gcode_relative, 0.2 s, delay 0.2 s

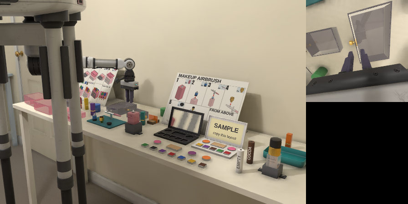R 654 -390 877, -1 0 -100, 72 69 -1, 21. Base. Camera -1151 -380 1364, 96 -8 -27, -8 -100 1

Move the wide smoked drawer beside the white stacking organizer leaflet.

G91 G1 X-0.2 Y-0.7 Z-18.6
